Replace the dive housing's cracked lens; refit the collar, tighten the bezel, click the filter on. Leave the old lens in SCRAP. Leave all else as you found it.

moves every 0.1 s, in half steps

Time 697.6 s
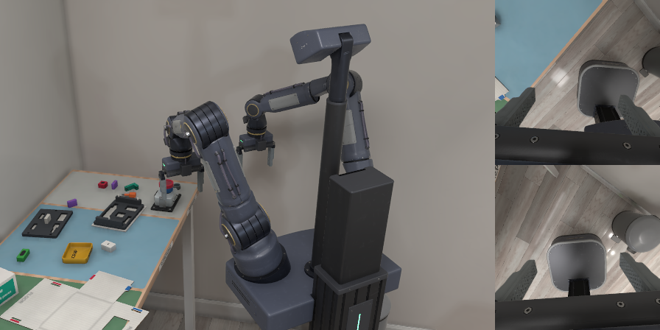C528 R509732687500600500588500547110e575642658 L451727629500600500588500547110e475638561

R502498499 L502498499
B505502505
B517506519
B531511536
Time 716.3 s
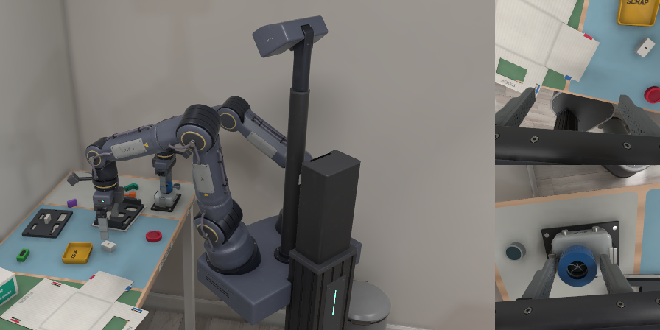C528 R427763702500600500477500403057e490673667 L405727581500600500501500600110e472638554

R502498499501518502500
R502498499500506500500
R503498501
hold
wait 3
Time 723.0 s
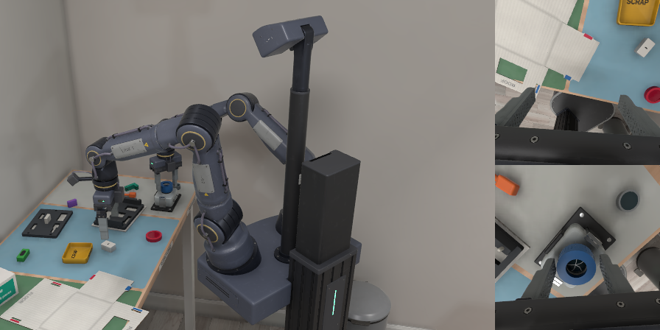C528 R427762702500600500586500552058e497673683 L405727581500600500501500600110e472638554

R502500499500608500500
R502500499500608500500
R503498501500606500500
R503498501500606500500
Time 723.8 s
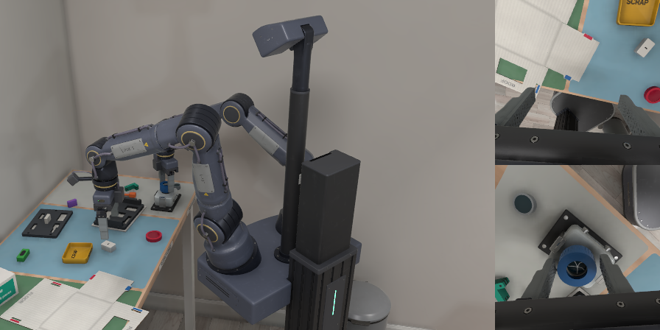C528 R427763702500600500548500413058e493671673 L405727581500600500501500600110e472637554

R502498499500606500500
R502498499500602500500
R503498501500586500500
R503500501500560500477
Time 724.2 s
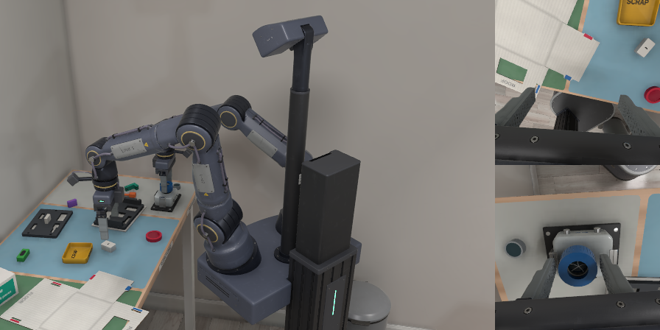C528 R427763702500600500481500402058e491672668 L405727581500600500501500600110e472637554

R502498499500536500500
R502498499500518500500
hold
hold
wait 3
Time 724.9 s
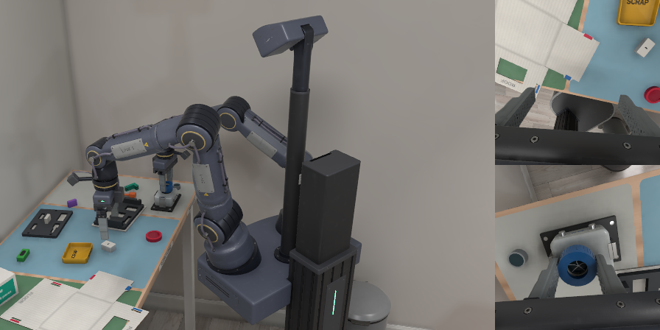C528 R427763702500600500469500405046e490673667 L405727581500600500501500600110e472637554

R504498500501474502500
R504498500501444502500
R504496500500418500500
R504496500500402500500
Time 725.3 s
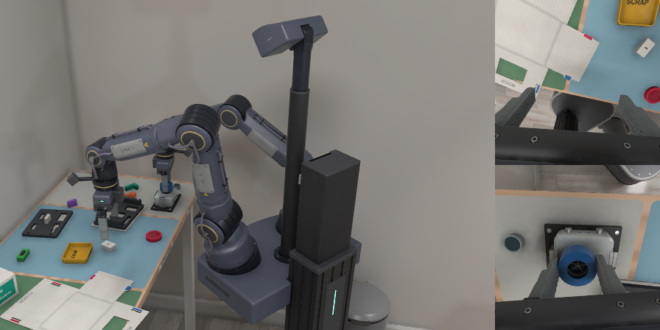C528 R427763702500600500505500400046e491672670 L405727581500600500501500600110e472637554

R504496498500392500500
R504494498500390500500
R504494498500392500500
R504494498500392500500
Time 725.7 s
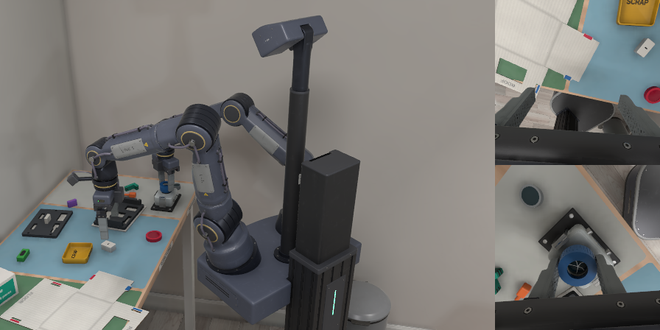C528 R427763702500600500575500434046e494671675 L405727581500600500501500600110e472637554

R504494498500392500500
R504494498500394500500
R506494498500392500500
R506494498500392500500
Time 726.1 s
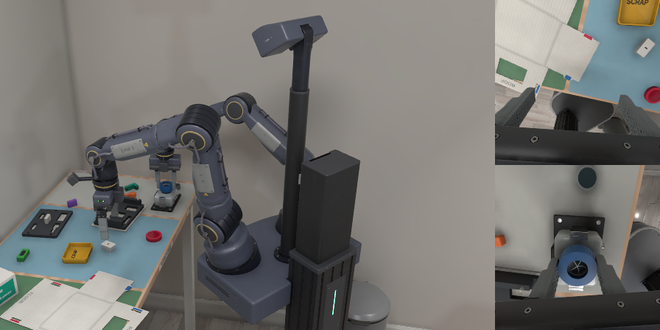C528 R427762702500600500600500508046e496672680 L405727581500600500501500600110e472637554

R506494498500392500500
R506494498500392500500
R506494498500394500500
R506494498500392500500
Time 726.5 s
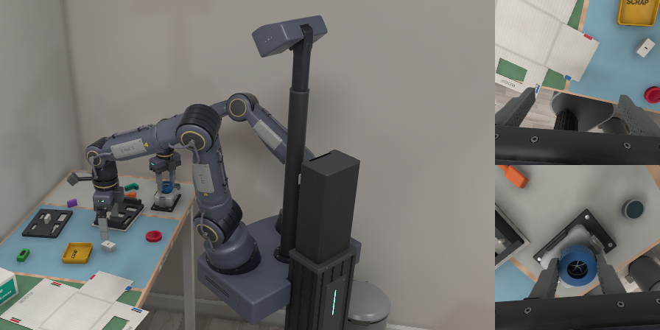C528 R427762702499600500564500577046e498673685 L405727581500600500501500600110e472637554

R506494499499390498500
R506494499499390498500
R506494499500392500500
R506494499500392500500
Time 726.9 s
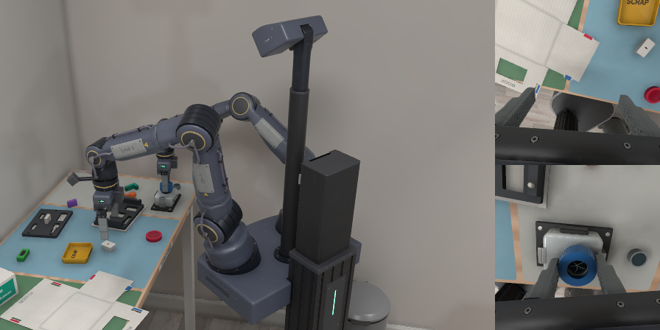C528 R427762702499600500488500599046e499675689 L405727581500600500501500600110e472637554

R506494499502392499500
R506494499502392499500
R507494501500394500500
R507494501502390499500e508518523
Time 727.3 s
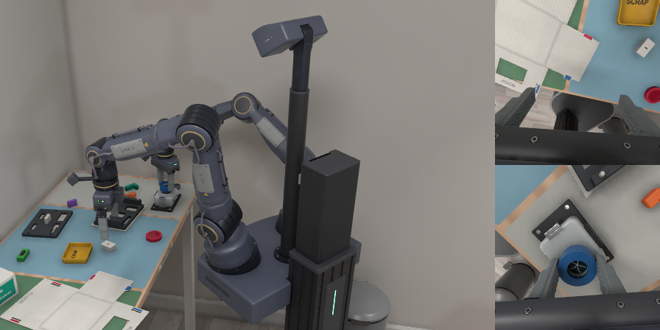C528 R427762702500600499420500560046e501678693 L405727581500600500501500600110e472637554

R507494501502394499500
R507494501500392500500
R505494502500392500500
R505494502500392500500
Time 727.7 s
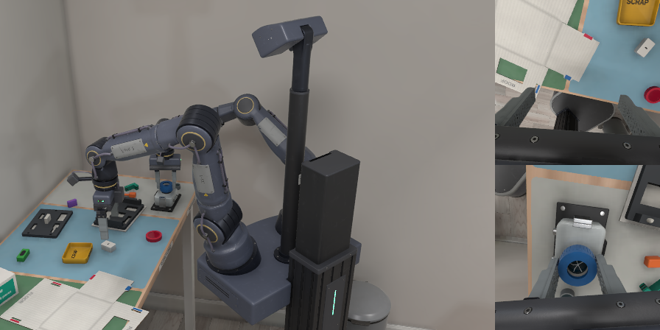C528 R427762702500600500401500485046e502681697 L405727581500600500501500600110e472638554

R505494502500394500500
R505494502500394500500
R504494500500410500500
R504494500500432500500
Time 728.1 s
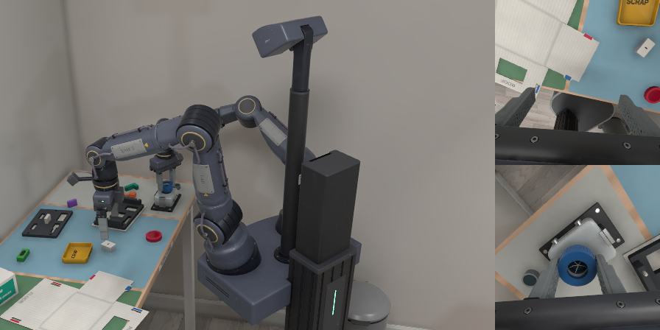C528 R427762702500600500438500422046e503684700 L405727581500600500501500600110e472638554

R504494500500460500500
hold
hold
R502498499
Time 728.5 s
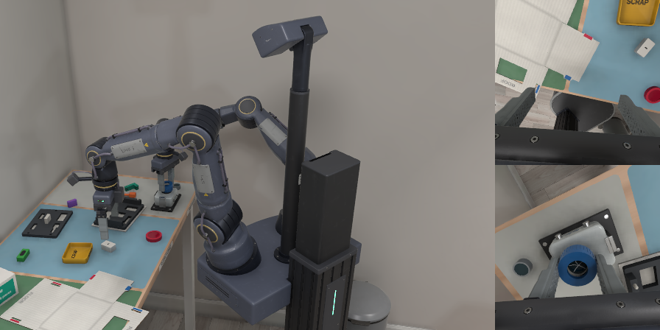C528 R427762702500600500452500412046e503684701 L405727581500600500501500600110e472638554

hold
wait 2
R502498499500500500511
hold
hold
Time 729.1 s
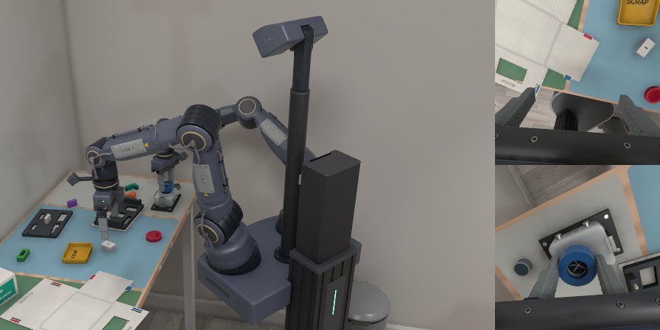C528 R427762702500600500452500412046e503684700 L405727581500600500501500600110e472638554

hold
hold
R504498500
R504498500500502500500
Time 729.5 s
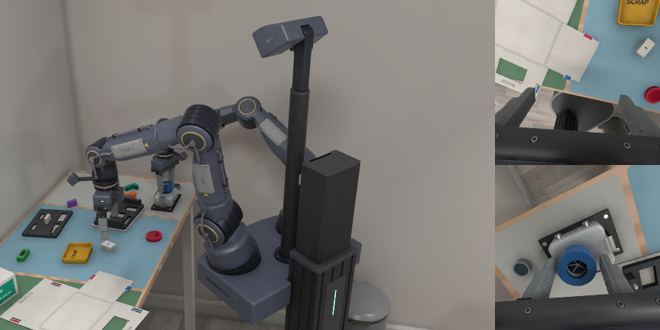C528 R427762702500600500452500412057e503684700 L405727581500600500501500600110e472638554

R503498501501522502500
R503498501501548502500
R504498498500576500500
R504498498500598500500
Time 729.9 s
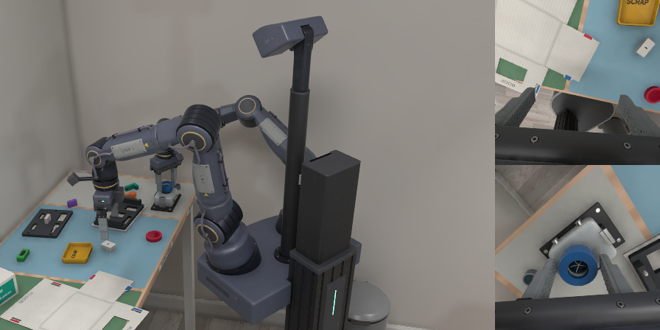C528 R427762702500600500426500433057e503683699 L405727581500600500501500600110e472638554

R502498499500608500500
R503500501500608500500
R503500501500608500500
R502498499500608500500
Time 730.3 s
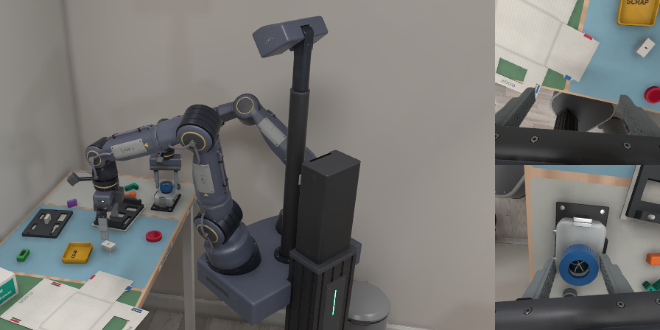C528 R427763702500600500400500508057e502680696 L405727581500600500501500600110e472638554

R502498499500610500500
R502498499500608500500
R503498501500610500500
R502498499501610502500
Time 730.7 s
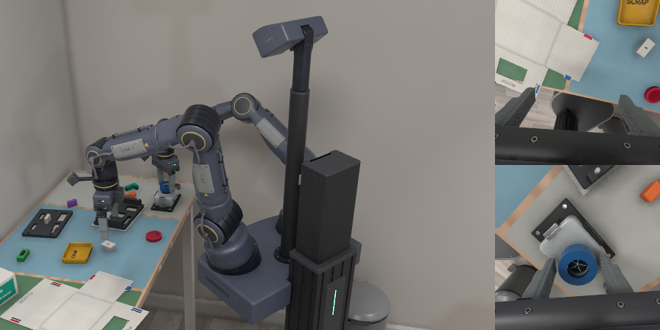C528 R427762702500600500439500579057e500677691 L405727581500600500501500600110e472638554

R504498498500606500500e496492486
R504498498500608500500
R503498501500610500500
R502498499500612500500
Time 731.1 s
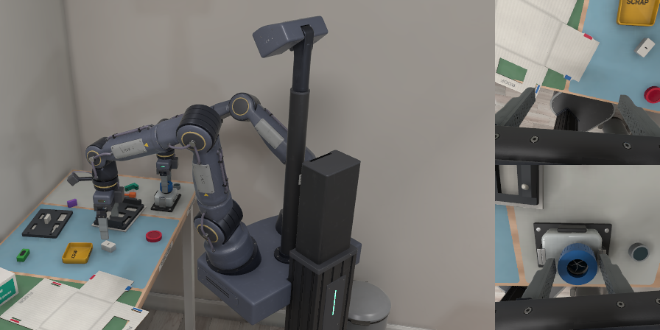C528 R427762702500600500516500599057e499675687 L405727581500600500501500600110e472638554

R503498501500608500500
R503498501500608500500
R503498501500610500500
R502498499501606502500
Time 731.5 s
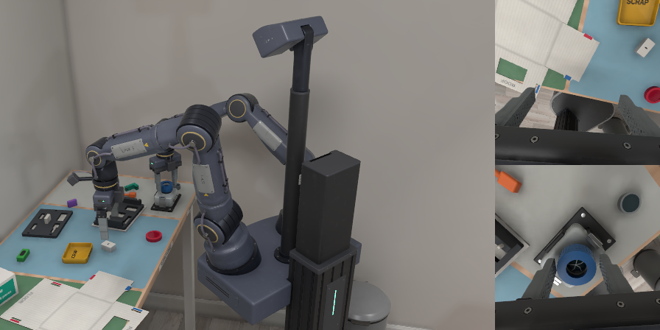C528 R427762702500600500583500555057e497673682 L405727581500600500501500600110e472638554

R502498499501590502500
R504498498500566500478
R504500498500544500500
R503498501500522500500
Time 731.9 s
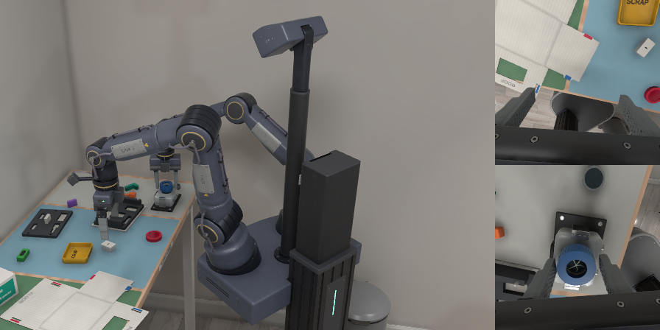C528 R427762702500600500600500505049e495672679 L405727581500600500501500600110e472638554

R503498501500508500500
hold
hold
hold
hold
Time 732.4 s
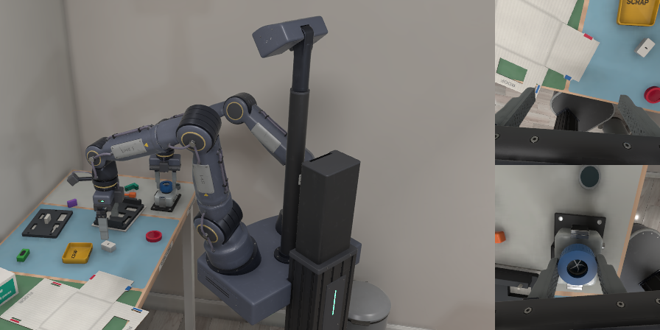C528 R427762702500600500600500501047e495672679 L405727581500600500501500600110e472638554

R504496500500472500500
R504496500500442500500
R504496500500416500500
R504494500500398500500
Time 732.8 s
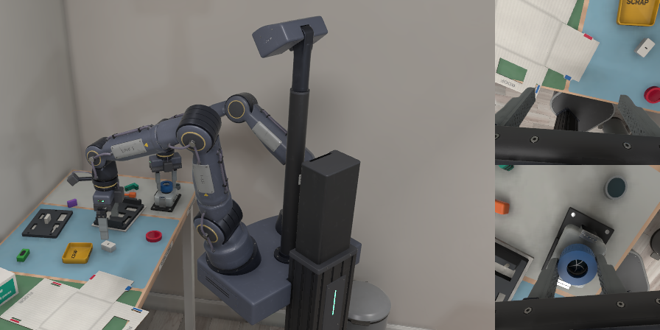C528 R427762702500600500588500547047e496672681 L405727581500600500501500600110e472638554

R504494500500390500500
R504494500500388500500
R504494500500388500500
R504494500500390500500
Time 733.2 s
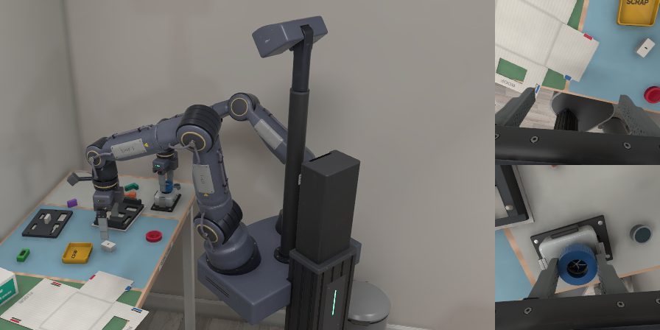C528 R427762702500600500526500597047e498674686 L405727581500600500501500600110e472638554

R503496501500390500500
R502500499500390500500
R502500499500390500500
R502498499501388502500
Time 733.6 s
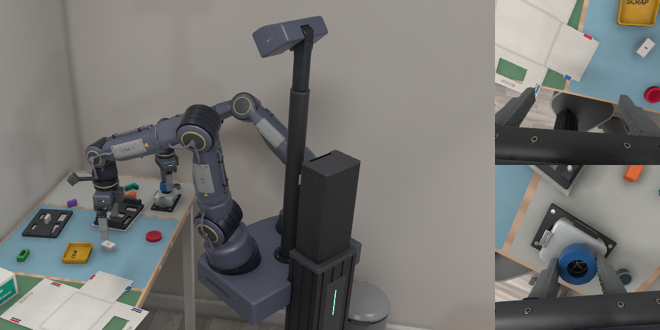C528 R427762702500600500445500584047e500676691 L405727581500600500501500600110e472638554

R502498499501392502500
R502498499500392500500
R504498498500392500500e506520524
R503498497500392500500
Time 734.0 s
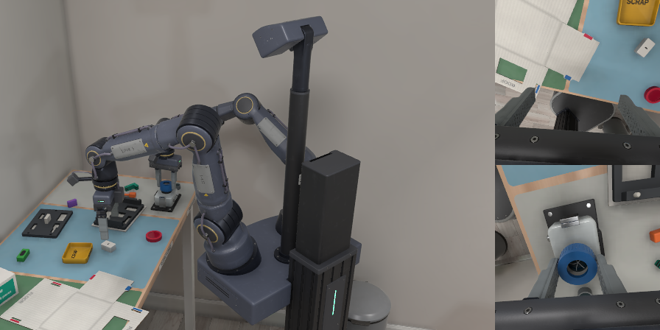C528 R427762702500600500402500517047e502679695 L405727581500600500501500600110e472638554

R504498498500390500500
R504498498500392500500
R504498498500390500500
R503500501500394500500
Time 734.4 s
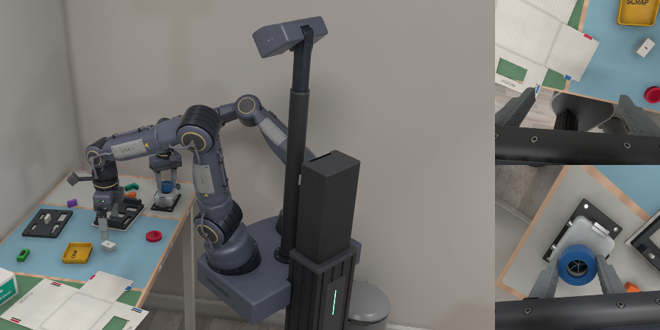C528 R427762702500600500420500440047e503682698 L405727581500600500501500600110e472638554

R503498501500412500500
R503498501500430500500
R502498499500460500500
R502500499500486500500
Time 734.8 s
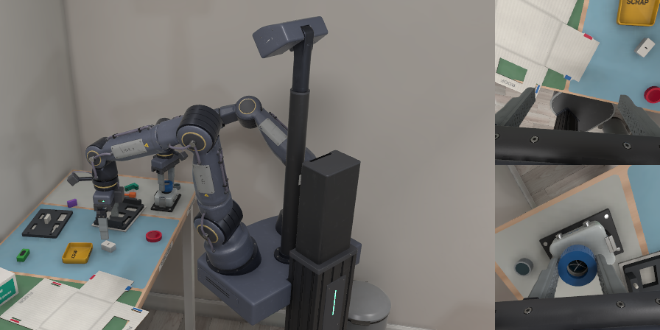C528 R427762702500600500452500412047e503684700 L405727581500600500501500600110e472638554

hold
hold
R503486501
R504472498
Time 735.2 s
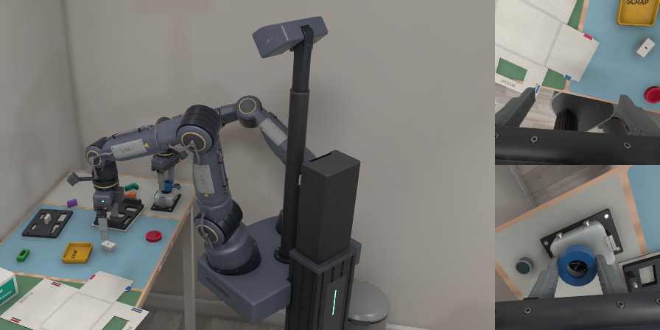C528 R427760702500600500452500412047e503683700 L405727581500600500501500600110e472638554

R503458497
R503454488500506500500
R501464456500524500500
R500480419500542500500
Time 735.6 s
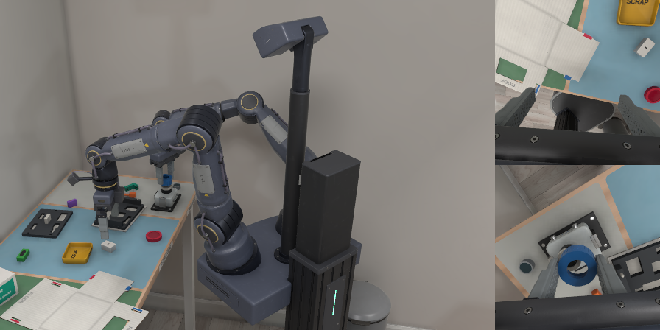C528 R427752695500600500442500419047e504679697 L405727581500600500501500600110e472638554

R499490402500552500500
R501496395500556500500
R502500397500558500500
R501504395500560500500e480484459
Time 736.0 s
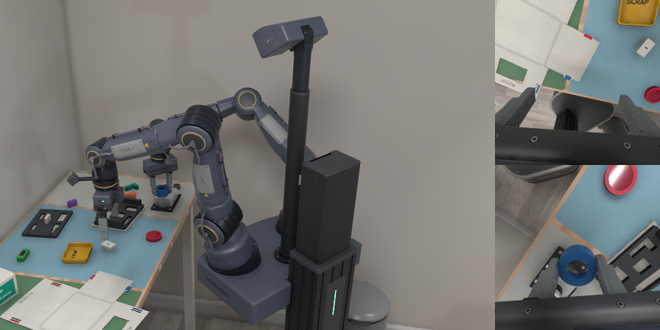C528 R427752672500600501413500450047e501672688 L405727581500600500501500600110e472638554

R501524410500564500500e477494462
R500550424498568501500
R502572454498566501500
R502582480500558500500
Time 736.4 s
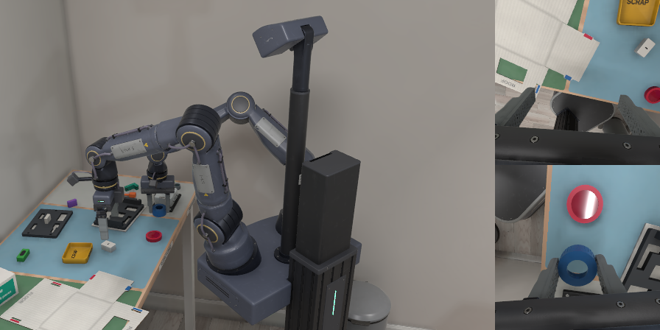C528 R427764659500600500400500497047e496673680 L405727581500600500501500600110e472638554

R502570495500542500500
R504554498501530502500
R503532501501516502500
R502518499500506500517
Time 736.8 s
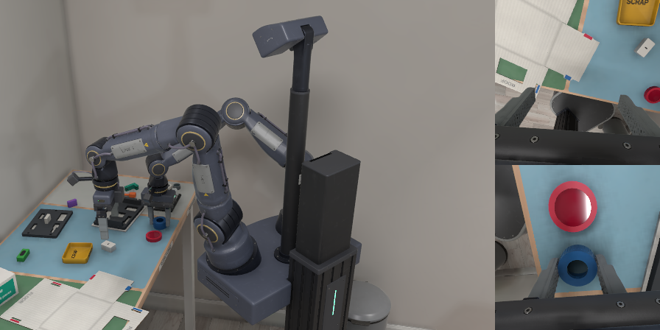C528 R427775659500600500401500516047e492677678 L405727581500600500501500600110e472638554

R501506502
R503502501
hold
hold
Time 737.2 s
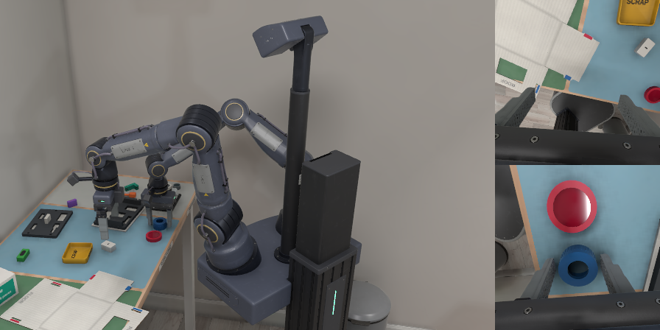C528 R427776659501600500401501516064e491678678 L405727581500600500501500600110e472638554

hold
hold
hold
R502476499
R502452499
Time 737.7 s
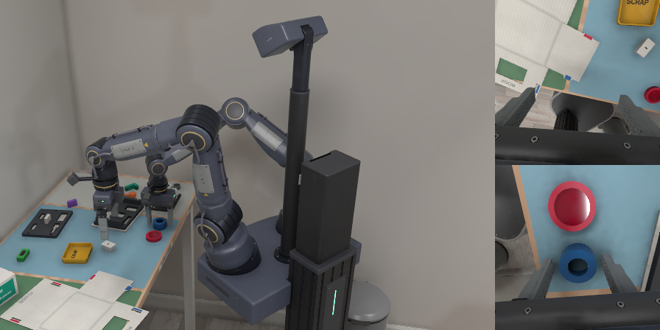C528 R427773659500600500401500516064e492677678 L405727581500600500501500600110e472638554

R502430504
R503418512501500502491
R502426536
R504440566
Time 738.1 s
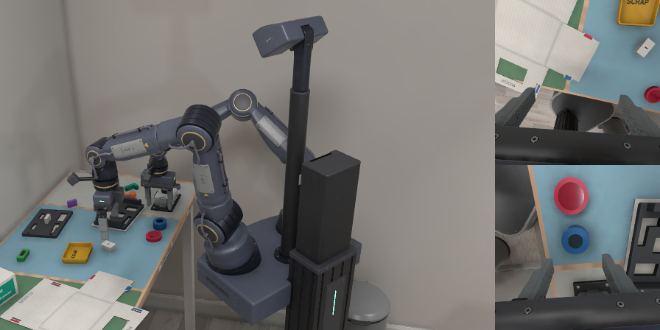C528 R427757664500600500401500516063e497670679 L405727581500600500501500600110e472638554

R504466590
R506488600
R505498602
R504500601500500500500
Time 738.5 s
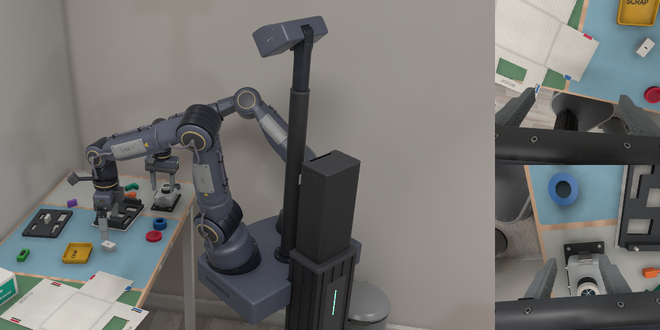C528 R427754686500600500401500516055e501671688 L405727581500600500501500600110e472638554

R504502601
R504508590
R505520557
R505530526
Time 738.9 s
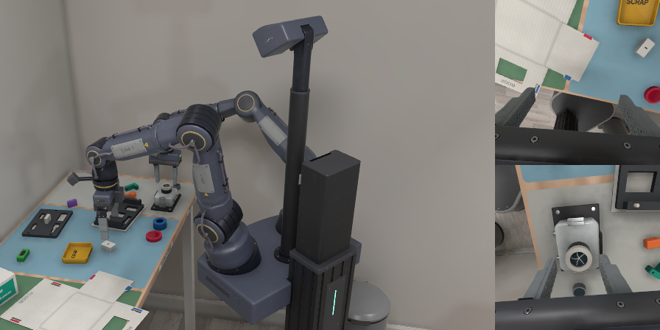C528 R427758702500600500401500516055e502676694 L405727581500600500501500600110e472638554

R502528506
R502522499
hold
R502502499
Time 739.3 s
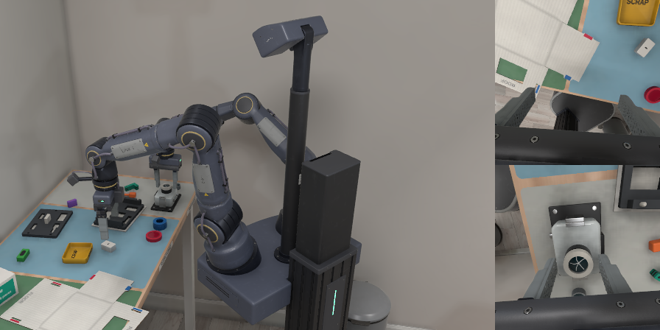C528 R427762702500600500401500516055e501679695 L405727581500600500501500600110e472638554

hold
R502498499500500500477
hold
R504500498
hold
R503498501
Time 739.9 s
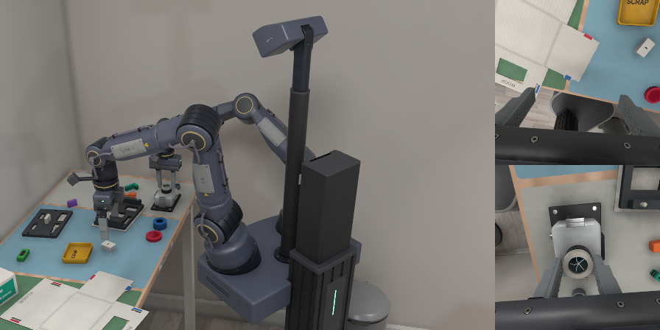C528 R427762702500600500401500516038e501679695 L405727581500600500501500600110e472638554

hold
hold
R502498499500500500492
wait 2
R504490500
R505478496
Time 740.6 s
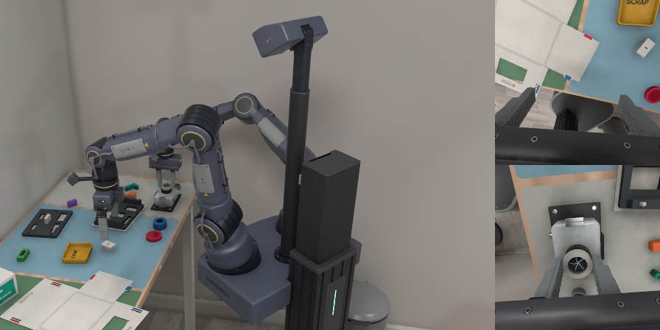C528 R427761702500600500401500516038e502678695 L405727581500600500501500600110e472638554

R504464479
R503460457
R506472428
R509492405
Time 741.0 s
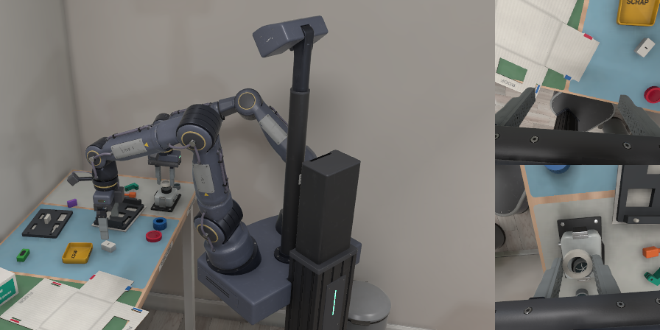C528 R428754693500600500401500516038e503673691 L405727581500600500501500600110e472638554

R509518405
R507540414
R506566443
R503580472
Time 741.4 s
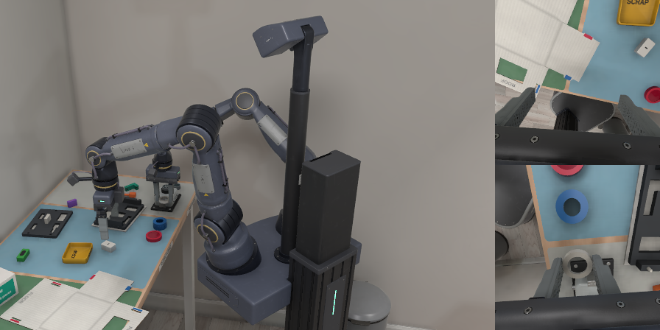C528 R429763675500600501401500516038e499672685 L405727581500600500501500600110e472638554

R503572492
R504554498
R503536501
R503518501501500502517
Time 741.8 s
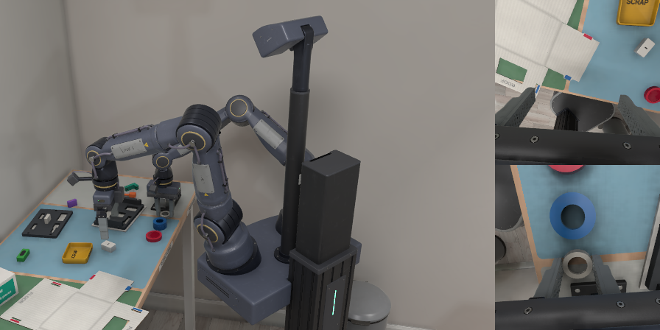C528 R429776674500600500401500516038e496677686 L405727581500600500501500600110e472638554

R502506499
hold
hold
hold
hold
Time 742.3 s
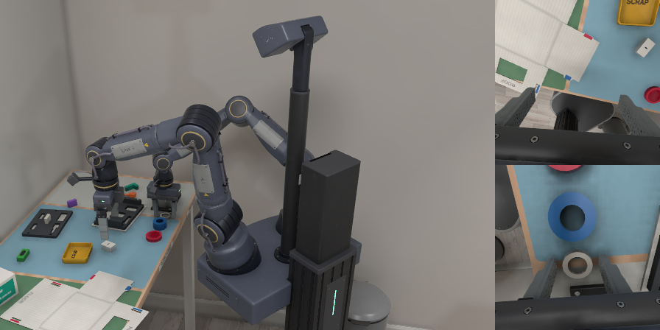C528 R429777674500600500401500516055e495678686 L405727581500600500501500600110e472638554

R503476501500504500500 L507502521501504502460
R503450501500512500500e514482503 L512508547501510502460
R502422499500526500500e523466497 L517512575500518500460
R503404501500540500500 L521512593500524500500
